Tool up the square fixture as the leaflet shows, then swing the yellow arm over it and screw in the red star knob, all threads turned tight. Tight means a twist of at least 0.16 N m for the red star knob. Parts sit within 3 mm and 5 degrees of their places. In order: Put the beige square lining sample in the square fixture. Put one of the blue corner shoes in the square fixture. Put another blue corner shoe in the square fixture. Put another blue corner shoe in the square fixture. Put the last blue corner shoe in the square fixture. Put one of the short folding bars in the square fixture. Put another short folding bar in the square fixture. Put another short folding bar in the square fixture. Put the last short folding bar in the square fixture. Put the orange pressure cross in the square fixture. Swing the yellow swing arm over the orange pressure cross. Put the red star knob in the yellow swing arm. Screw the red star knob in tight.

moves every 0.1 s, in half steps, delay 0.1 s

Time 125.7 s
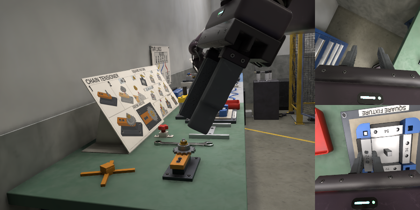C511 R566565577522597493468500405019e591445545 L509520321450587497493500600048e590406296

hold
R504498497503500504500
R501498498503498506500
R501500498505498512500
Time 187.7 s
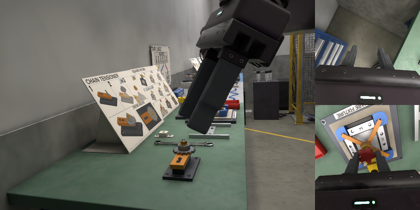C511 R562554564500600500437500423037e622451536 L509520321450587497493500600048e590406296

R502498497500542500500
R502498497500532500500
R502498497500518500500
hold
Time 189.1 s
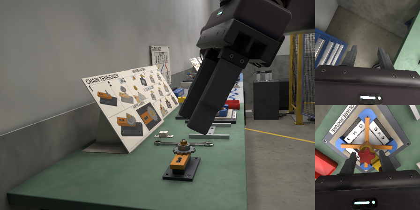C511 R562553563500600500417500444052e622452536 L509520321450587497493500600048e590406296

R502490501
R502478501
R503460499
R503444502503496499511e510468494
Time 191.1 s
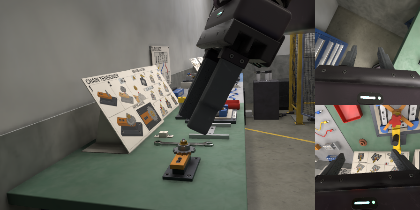C511 R564515577488588547452536420110e639433520 L509520321450587497493500600048e589406296

hold
hold
hold
hold
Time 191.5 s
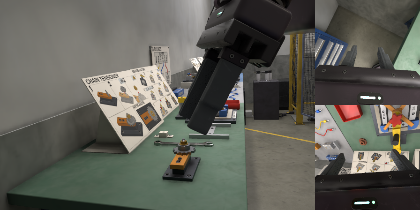C511 R564515577488588547451536420110e639433520 L509520321450587497493500600048e589406296

hold
hold
hold
hold
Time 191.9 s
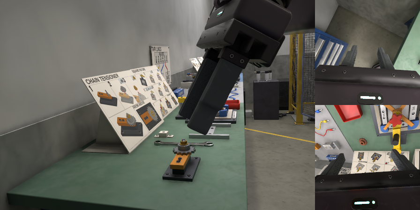C511 R564515577488588547451536420110e639433520 L509520321450587497493500600048e589406296

hold
hold
hold
hold
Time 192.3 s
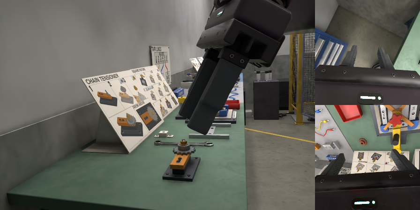C511 R564515577488588547451536420110e639433520 L509520321450587497493500600048e589406296

done
